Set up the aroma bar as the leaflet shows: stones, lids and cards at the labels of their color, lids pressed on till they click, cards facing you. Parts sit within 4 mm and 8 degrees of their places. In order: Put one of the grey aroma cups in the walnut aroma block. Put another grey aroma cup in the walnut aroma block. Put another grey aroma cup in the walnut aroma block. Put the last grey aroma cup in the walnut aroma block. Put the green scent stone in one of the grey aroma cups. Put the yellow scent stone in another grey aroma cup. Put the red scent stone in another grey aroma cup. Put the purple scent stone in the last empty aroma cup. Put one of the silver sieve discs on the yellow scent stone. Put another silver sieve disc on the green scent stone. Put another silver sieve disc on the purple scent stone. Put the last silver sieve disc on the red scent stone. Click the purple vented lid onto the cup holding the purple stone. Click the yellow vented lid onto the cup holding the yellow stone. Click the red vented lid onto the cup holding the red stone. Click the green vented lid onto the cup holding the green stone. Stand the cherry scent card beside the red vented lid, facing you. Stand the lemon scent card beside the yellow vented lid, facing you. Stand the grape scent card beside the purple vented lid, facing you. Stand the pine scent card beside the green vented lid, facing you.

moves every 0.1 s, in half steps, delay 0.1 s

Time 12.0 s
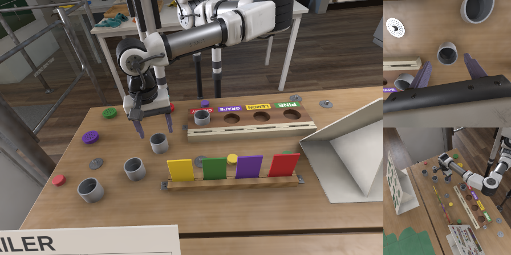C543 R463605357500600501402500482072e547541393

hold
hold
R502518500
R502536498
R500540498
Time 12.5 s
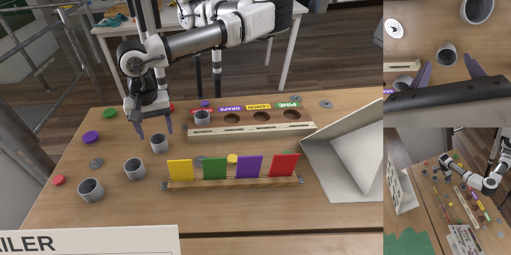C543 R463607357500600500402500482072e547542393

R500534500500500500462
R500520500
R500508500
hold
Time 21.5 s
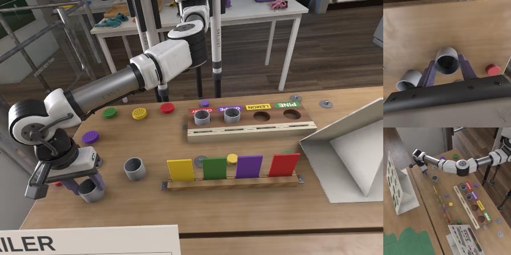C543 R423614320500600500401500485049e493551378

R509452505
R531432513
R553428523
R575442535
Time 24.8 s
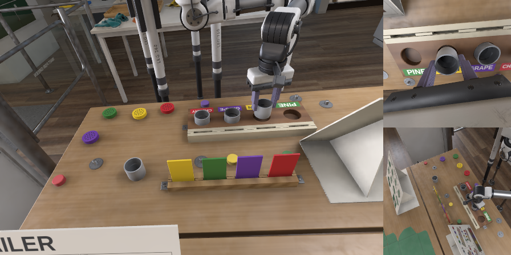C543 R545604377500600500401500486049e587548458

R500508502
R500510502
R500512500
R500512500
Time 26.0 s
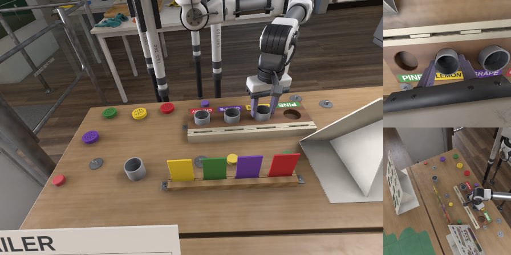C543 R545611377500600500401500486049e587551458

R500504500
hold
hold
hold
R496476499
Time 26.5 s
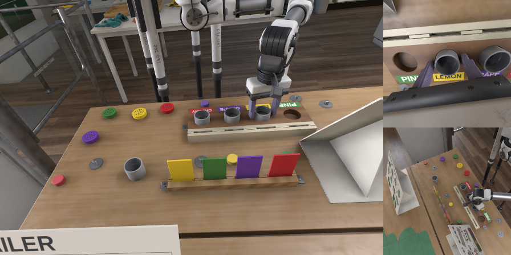C543 R545612377500600500401500486062e587551458

R487452494
R465438484
R440440472500500500510
R418458462
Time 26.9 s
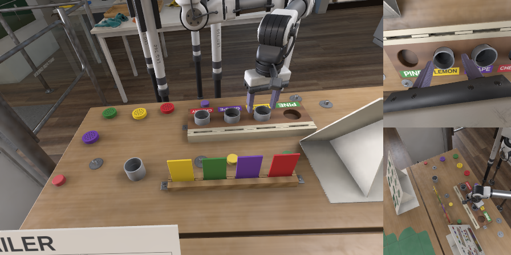C543 R542603376500600500401500485062e586547455

R403478456
R396490454
R396498454
R399502455
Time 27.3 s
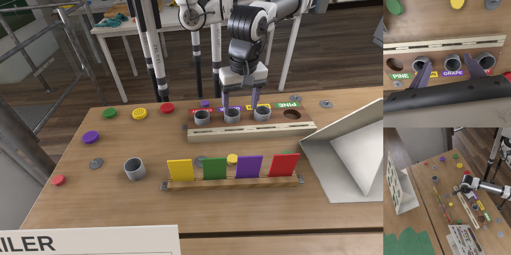C543 R522597367500600500401500485072e581542436

R399502455
R398500453
R396502454
R396502454
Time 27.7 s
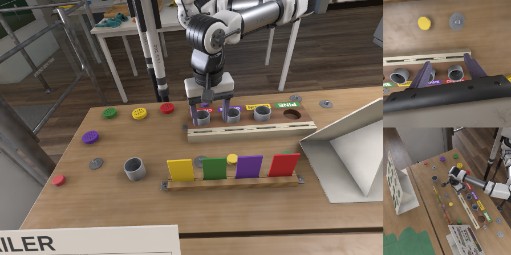C543 R500597357500600501401500485072e570540415

R398500453
R398500453
R396502454
R396504454
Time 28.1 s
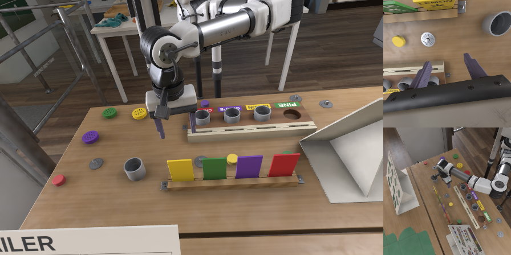C543 R478597347500600501401500485072e553540398

R399508455
R407516460
R420526463
R449532475
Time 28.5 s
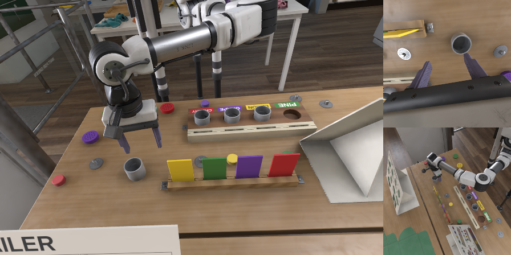C543 R456599338500600501401500485072e533541386

R476534488
R493520495
hold
hold
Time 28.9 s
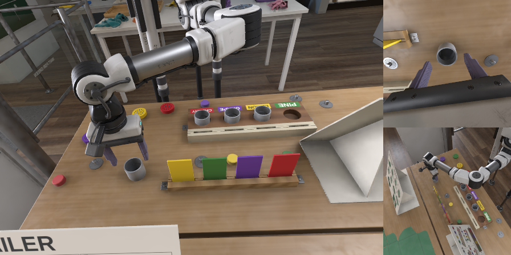C543 R449605334500600500401500485072e526545383

hold
R502518500
R502536500
R502542500
R500532500500500500462
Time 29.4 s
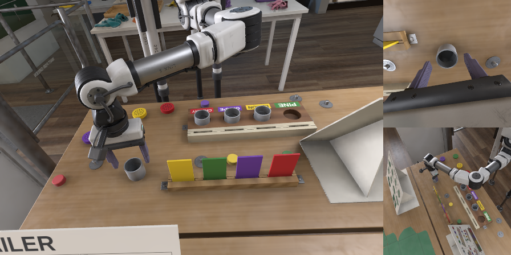C543 R449609334500600500401500486072e526547383

R500520500
hold
hold
R500500500
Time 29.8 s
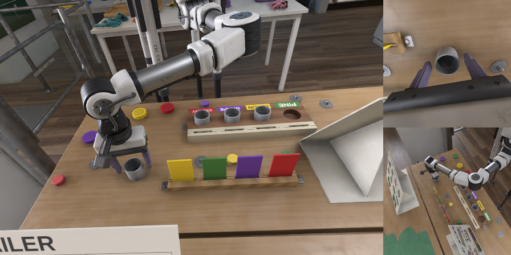C543 R449614334500600500401500486065e526549382

hold
hold
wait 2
R515484505
R535468512
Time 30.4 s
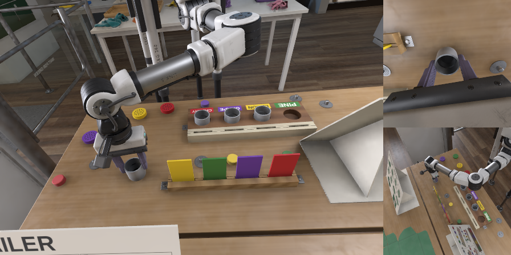C543 R449614334500600500401500486048e526549382

R565464523
R589468533
R600472537
R602478539
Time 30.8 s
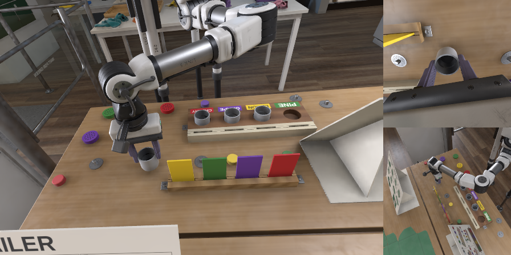C543 R459608338500600500401500485048e539545388

R604480538e586492562
R604482538e581496565
R604482538e575494570
R604482536e570490575
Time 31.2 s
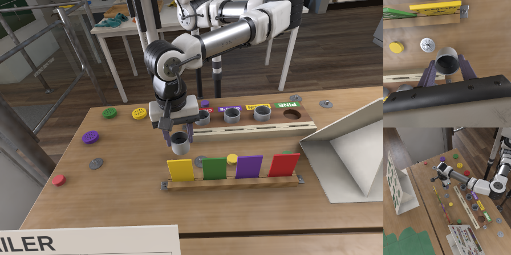C543 R484603347500600500401500485048e557543401

R604482536e565494578
R604480536
R604482538
R602482539
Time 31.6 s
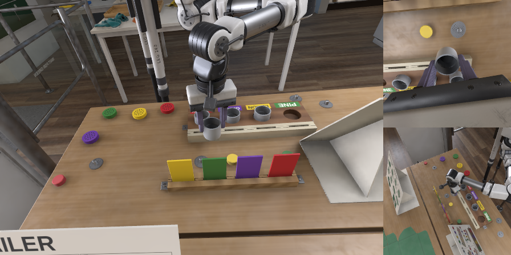C543 R507599354500600500401500485048e572541418

R602482539
R604482538
R604482536
R602482537
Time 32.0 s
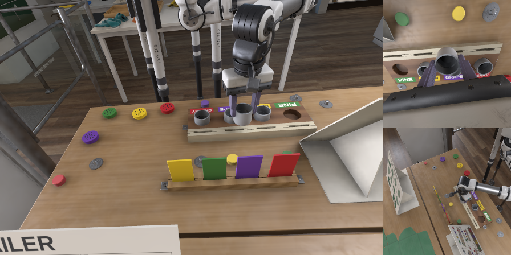C543 R529595363500600500401500486048e581541437

R602482537
R604486538
R602498537
R598514535
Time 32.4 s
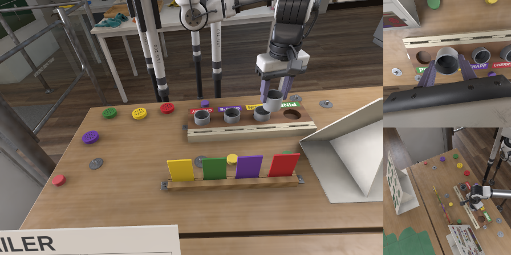C543 R551591371500600500401500485048e586541454

R578536529
R552554519
R526554510
R511544502
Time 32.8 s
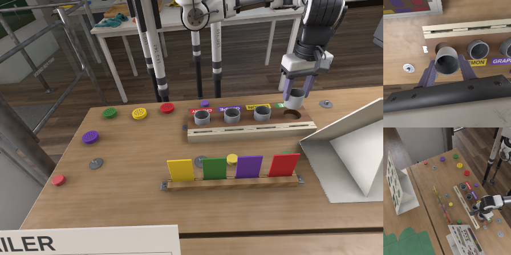C543 R568598377500600501401500485048e587546465

R502524500
hold
hold
hold
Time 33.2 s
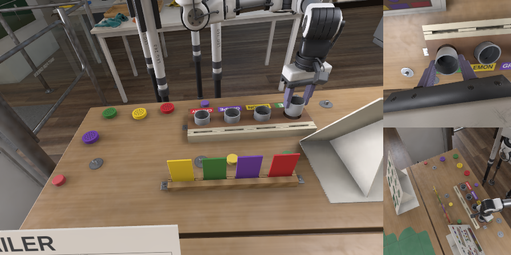C543 R569604377500600501401500486048e588549466

R500502500
R500506500
R502510500
R502512500
R500512500
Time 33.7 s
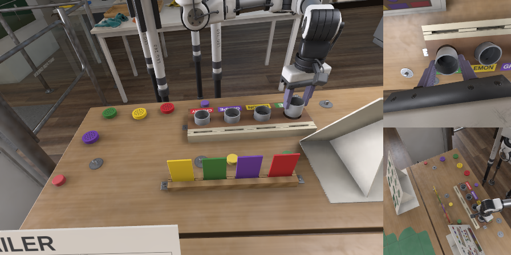C543 R570605377500600501401500486048e588549466

R498510500
R500510500
R500510500
R500510500
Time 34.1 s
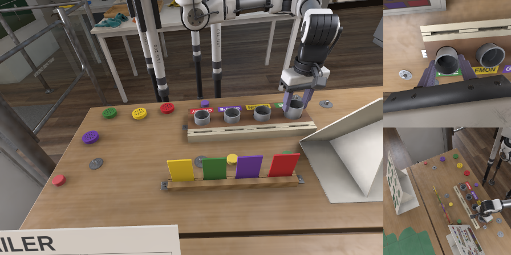C543 R569608377500600501401500486048e588551466

R500510500
R500512500
R500512500
R500510500500500500514
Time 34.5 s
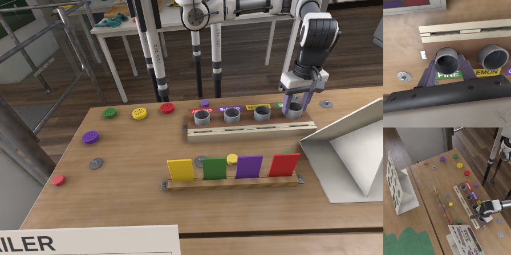C543 R570610377500600501401500485048e588552466

hold
hold
hold
hold
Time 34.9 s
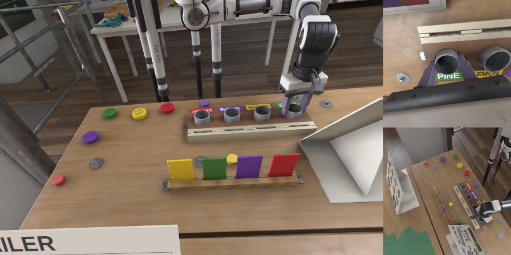C543 R570611377500600501401500486050e588552466

hold
hold
hold
R500480498498498500500
R497458492498494500500
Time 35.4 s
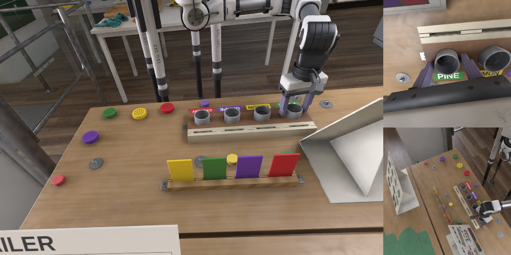C543 R570611377500600500401500485062e588552466

R490446479500484500500
R486448466500474500492
R482466456500468500500
R481484453500464500500
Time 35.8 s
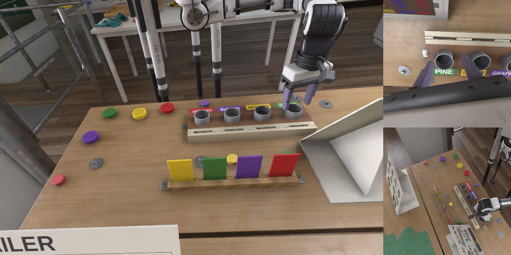C543 R567600372500600500404500471062e587547462

R481498451502464500500
R481506451500464500500
R481512453500464500500
R481514453500464500500
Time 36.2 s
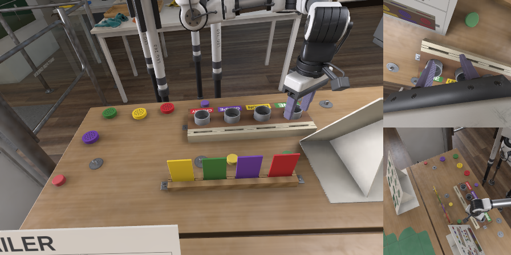C543 R563600361500600500415500447054e586545451

R481516451500464500500
R481520451498464498500
R481522453498464498500
R481524453500464500500
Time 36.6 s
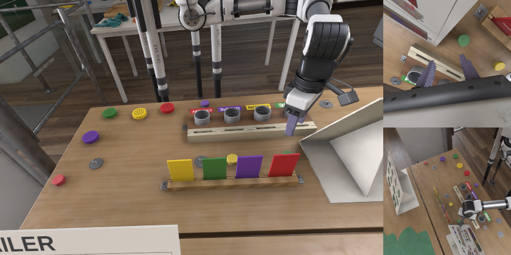C543 R559604351500600500433500426054e583546440

R482526456500466500500
R485528462500470500500
R489528473500480500500
R493526483498488500500
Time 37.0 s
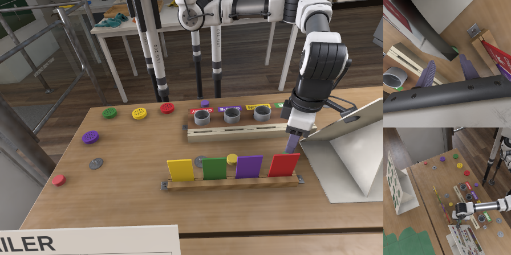C543 R555610342500600501452501412054e579548430

R497518492
hold
R500500500
hold
R500502500
R499512496
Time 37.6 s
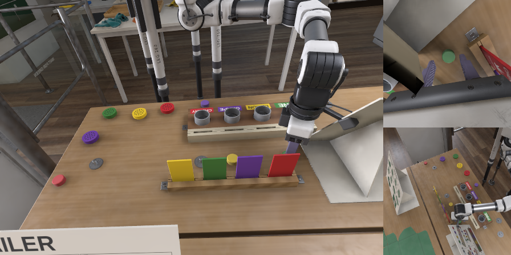C543 R555613340500600500455500411054e579550429

R499522494
R499524494
R500520498500500500460
R500512500500500500460
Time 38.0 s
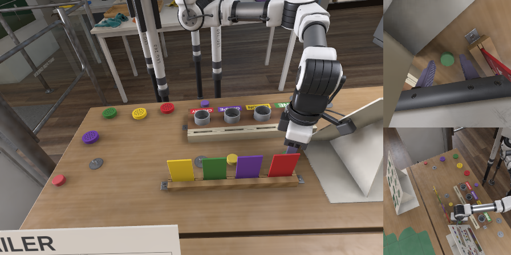C543 R555616340500600500455500411054e578552428

R500506502500500500460
hold
R500500500500500500460
R500500500500500500463
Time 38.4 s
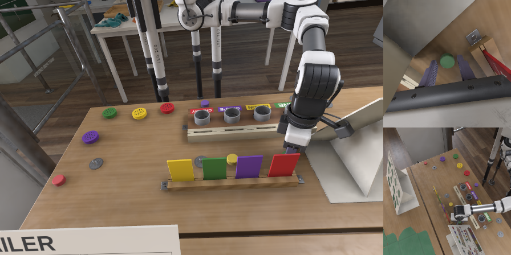C543 R555618340500600500455500411037e578553428

hold
hold
hold
R503478504
R506456511500504500500
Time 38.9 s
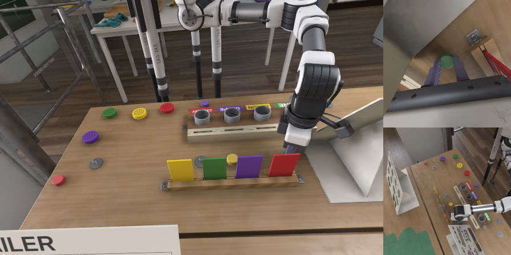C543 R555618340500600500455500411029e578553428

R514436534500512500500
R520432557500522500500
R530442578502528500500e528480576
R534458589502534500500e528490588
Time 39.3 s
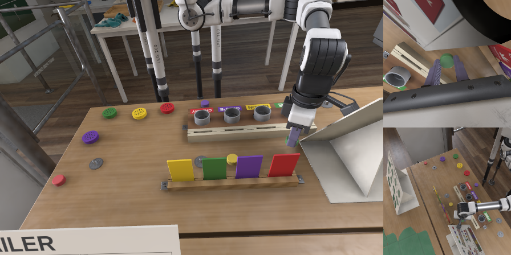C543 R557606347500600499448500415029e581547435

R537472595500536500500e523488593
R537480595502534502500e517490596
R536490585502532502500e513502587
R529502570500526500500e509510572
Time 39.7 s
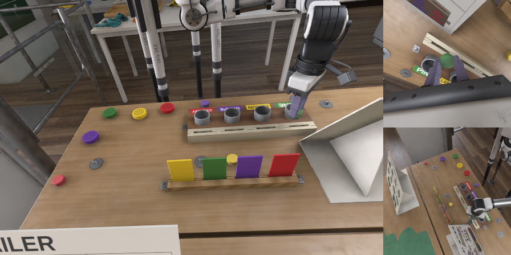C543 R564600364500600499430500428029e586544455

R518516545500516500500e504512544
R508524523502508500500e502514520
R501518506e501508504
R500506502e500502500
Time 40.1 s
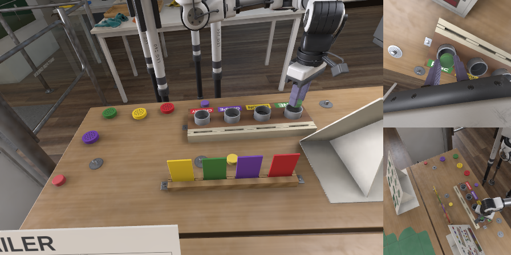C543 R570602377500600500419500441029e587547466

Re500500500
hold
R500502498
R500508498
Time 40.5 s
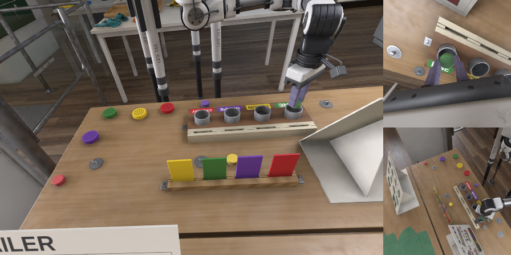C543 R570602377500600500419500441029e587547466

R502512500
R502516502
R500518500500500500515
R500514500
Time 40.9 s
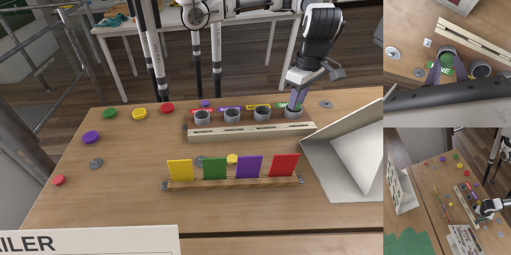C543 R570605377500600500419500441029e588548466

R500506500
R500502500
hold
hold
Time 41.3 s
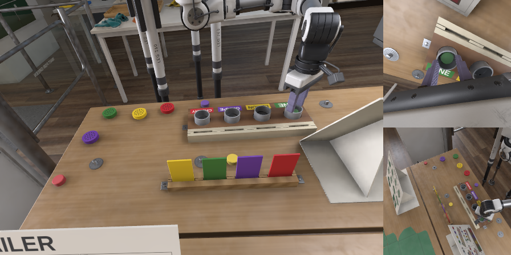C543 R570607377500600500419500441043e588549466

hold
hold
hold
R488484492500504500500
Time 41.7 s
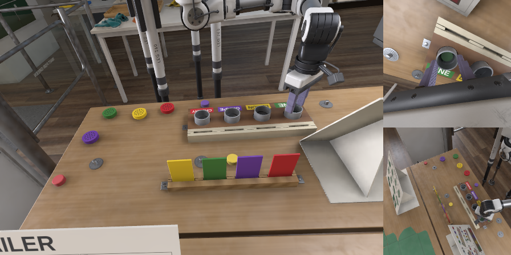C543 R570607377500600500419500441044e588549466

R474470482500508500500
R447474463500514500500
R423486445500520500510
R409500435500526500500
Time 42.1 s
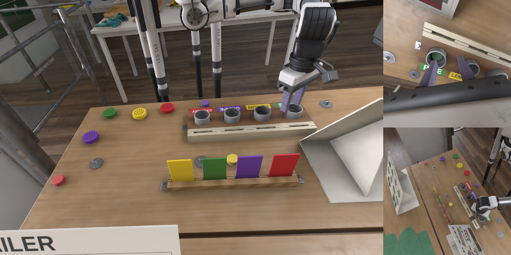C543 R561602371500600500415500448044e587547460

R407508433500526500500
R405512436500526500500
R407512435500526502500
R407514435498526502500
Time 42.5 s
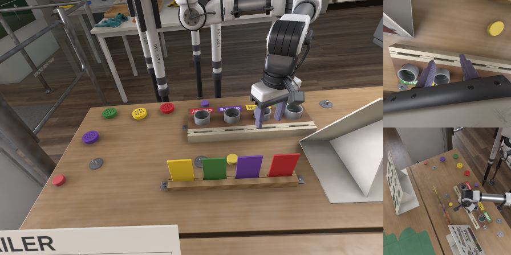C543 R541604357501600501406501465054e583547440

R409518435498524500500
R414522440498522500500
R425526446500520500500
R449530464500514500500
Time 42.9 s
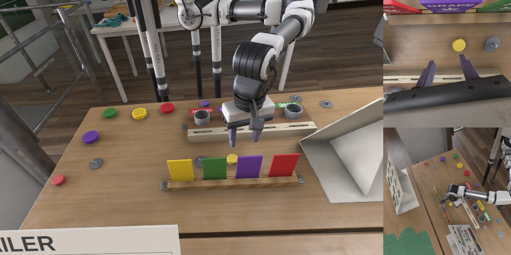C543 R522608344500600500402500482054e575549421

R472528481498508500500
R490518492
hold
R500500500500500500500
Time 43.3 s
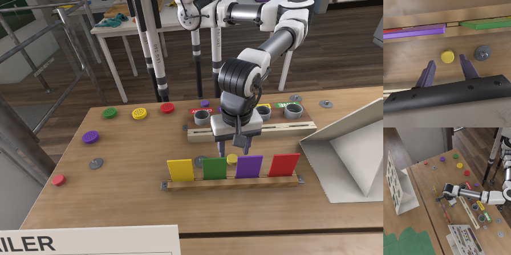C543 R517613340500600500401500487054e570551414

hold
R500502500
R500512500
R498522500
R500524500
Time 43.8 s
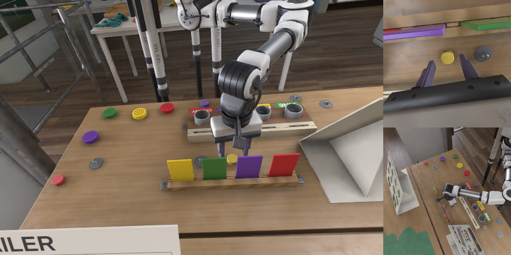C543 R517614340500600500401500487054e570552414

R500522502500500500460
R500514502500500500460
R500506500500500500460
R500502498500500500460
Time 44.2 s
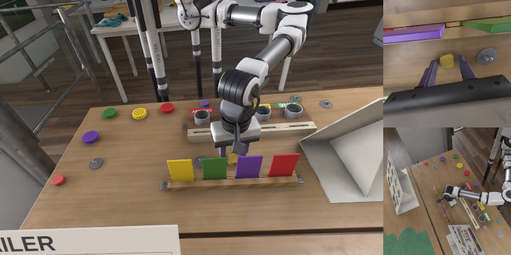C543 R517618340500600500401500488038e570554414

R500500500500500500469
R500500500
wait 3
R503482504
R508462511
